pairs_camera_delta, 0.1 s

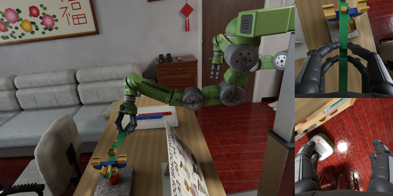R 528 -178 1384, 8 91 41, 50 -39 78, 126, tips 18 -74 147, 18 74 147, -18 74 147, -18 -74 147. L -115 169 903, -16 99 -2, -95 -15 28, 15, tips 18 14 147, 18 -17 146, -18 -16 146, -18 14 146. Base. Camera 705, -12 -91 -40

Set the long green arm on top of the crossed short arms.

R: position x=+0 y=+0 z=+0 thumb thumb_x=+0 thumb_y=+0 thumb_z=+0 index index_x=+0 index_y=+0 index_z=+0 ring ring_x=+0 ring_y=+0 ring_z=+0 | L: position x=-26 y=+3 z=-54 rotation rx=-1.0 ry=-5.3 rz=-3.9 grip=-15 thumb thumb_x=+0 thumb_y=-12 thumb_z=-5 index index_x=+0 index_y=+18 index_z=-7 middle middle_x=+0 middle_y=+16 middle_z=-6 ring ring_x=+0 ring_y=-15 ring_z=-6 | base forward=+0 left=+0 turn_left=+0.0
